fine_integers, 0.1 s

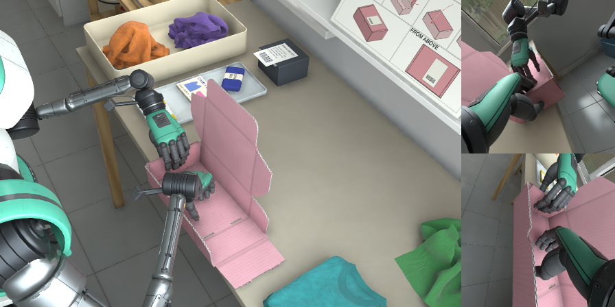R 464 -29 799, 17 -9 -98, 47 88 1, 46, tips 15 17 124, 21 79 125, 4 76 125, -12 77 122, -28 79 109. L 457 114 818, 0 -26 -97, -2 97 -26, 3, tips 16 -40 121, 21 -58 124, 4 -59 124, -12 -59 121, -27 -61 109. Base. Camera 79 -850 1871, 36 61 -70, 87 -50 1
46352,-2870,79872,7128,28622,-613,4557,1532,1722,12422,2054,7949,12540,429,7608,12487,-1235,7708,12157,-2752,7871,10924,45742,11418,81750,342,-31075,4071,341,1632,-4008,12088,2108,-5842,12419,439,-5856,12383,-1245,-5917,12079,-2715,-6065,10921,0,0,0

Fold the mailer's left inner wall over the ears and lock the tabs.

46184,-2900,79171,7085,28752,-857,4766,1534,1733,12423,2293,8448,12640,432,7624,12476,-1232,7712,12153,-2713,7807,10918,45517,11128,80762,761,-31281,1710,0,1845,-5728,11379,2027,-4396,11831,402,-5350,12171,-1233,-5831,12025,-2698,-5891,10882,-20,-3,-1
